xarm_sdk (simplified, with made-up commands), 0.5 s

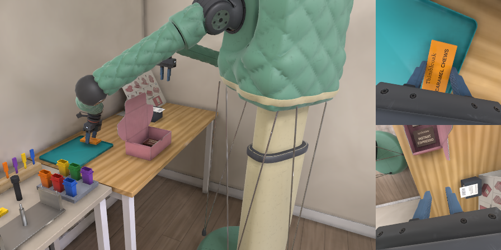R 635 176 361, 4 3 -100, 81 58 5, 31. L 682 627 36, 19 17 -97, 66 -75 0, 50. Base. Camera -906 921 798, 79 -47 -39, -50 -87 3
right.set_servo_cartesian([634.7, 176.3, 361.4, 177.3, -0.3, 125.7])
right.set_gripper_position(243)
left.set_servo_cartesian([682.5, 626.9, 35.7, -179.9, -15.0, 41.2])
left.set_gripper_position(383)
base.move(0.0, 0.0, 0.0)

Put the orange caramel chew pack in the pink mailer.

right.set_servo_cartesian([633.7, 176.3, 362.0, 177.3, -0.3, 125.7])
left.set_servo_cartesian([630.8, 660.8, 138.1, -180.0, -14.8, 40.7])
left.set_gripper_position(361)
base.move(0.1, 0.0, 0.0)
